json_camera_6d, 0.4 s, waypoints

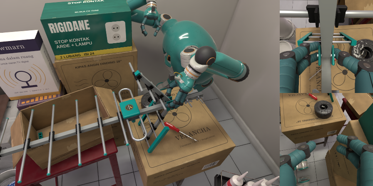R 63 -357 1100, -4 100 0, -99 -4 -14, 39, tips 0 -29 145, 12 27 146, -12 27 147. L 120 36 773, -48 71 51, -23 -66 72, 20, tips 0 18 144, 12 -19 146, -12 -18 146. Camera 865, 0 -68 -73
{"right": {"position": [0.063, -0.357, 1.100], "rotation": [0.143, 0.003, -0.990, -0.989, -0.044, -0.143], "gripper": 0.039, "thumb": [0.000, -0.029, 0.145], "index": [0.012, 0.027, 0.146], "middle": [-0.012, 0.027, 0.147]}, "left": {"position": [0.120, 0.036, 0.773], "rotation": [-0.848, -0.229, -0.478, -0.226, -0.661, 0.716], "gripper": 0.020, "thumb": [0.000, 0.018, 0.144], "index": [0.012, -0.019, 0.146], "middle": [-0.012, -0.018, 0.146]}}

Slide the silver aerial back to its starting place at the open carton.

{"right": {"position": [0.062, -0.356, 1.099], "rotation": [0.141, 0.006, -0.990, -0.989, -0.042, -0.142], "gripper": 0.039, "thumb": [0.000, -0.029, 0.145], "index": [0.012, 0.028, 0.146], "middle": [-0.012, 0.027, 0.147]}, "left": {"position": [0.120, 0.043, 0.773], "rotation": [-0.856, -0.253, -0.450, -0.180, -0.671, 0.719], "gripper": 0.005, "thumb": [0.000, -0.009, 0.130], "index": [0.012, 0.006, 0.136], "middle": [-0.012, 0.005, 0.136]}}
